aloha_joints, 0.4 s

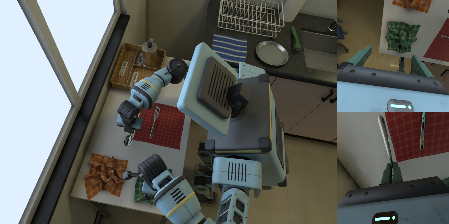R joints 132 -4 -95 61 -81 90 -25, 569 60 69, 1 -2 -100, -100 1 -1, 6. L joints 18 124 37 115 127 -90 41, 404 333 227, 0 0 -100, 0 -100 0, 110. Torso joints 312. Base. Camera 369 554 1183, 3 -50 -87, -98 -19 7
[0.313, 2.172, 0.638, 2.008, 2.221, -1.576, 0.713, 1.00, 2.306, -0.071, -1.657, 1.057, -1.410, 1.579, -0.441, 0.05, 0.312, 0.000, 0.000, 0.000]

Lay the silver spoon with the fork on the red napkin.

[0.312, 2.172, 0.638, 2.008, 2.221, -1.576, 0.714, 1.00, 2.334, 0.112, -1.658, 1.415, -1.398, 1.589, -0.270, 0.04, 0.312, 0.000, 0.000, 0.000]
